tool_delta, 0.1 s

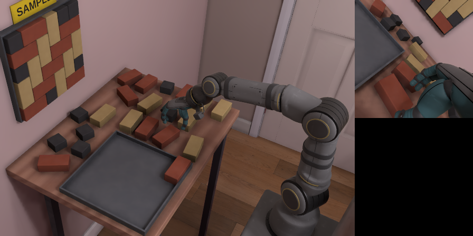R 52 859 960, -2 100 0, -89 -2 45, 49, tips 13 8 105, 18 70 106, 4 70 105. Base. Camera 940, 5 66 75, 100 -7 0

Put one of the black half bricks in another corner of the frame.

R440538503500499500499t500500500i500500500m500500500
